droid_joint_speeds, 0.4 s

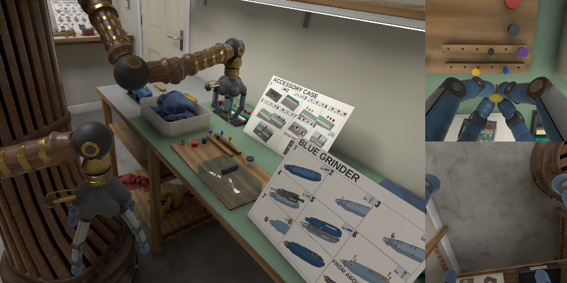R joints 86 37 -104 118 37 -104 -58, 503 -303 57, 0 0 -100, 0 100 0, 195, tips 0 -110 179, 109 0 179, 0 109 179, -109 0 179. L joints -42 56 90 106 -56 -98 -54, 613 374 138, 1 1 -100, -99 -13 -1, 13, tips 0 16 178, 17 1 178, 0 -16 178, -16 0 177. Torso joints 456. Base. Camera 903 -734 663, -26 83 -50, 94 34 7

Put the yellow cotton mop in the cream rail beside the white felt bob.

[0.00, 0.00, 0.00, 0.00, 0.00, 0.00, 0.00, 0.00, 0.000, 0.000, 0.000, 0.000, 0.000, 0.000, 0.000, 0.000, 0.000, 0.000, 0.000, 0.000, 0.42, -0.04, -0.10, 0.02, 0.03, -0.05, -0.35, 1.00, 0.000, 0.000, 0.000, 0.000, 0.000, 0.000, 0.000, 0.000, 0.000, 0.000, 0.000, 0.000, 0.001, 0.000, 0.000, 0.000]
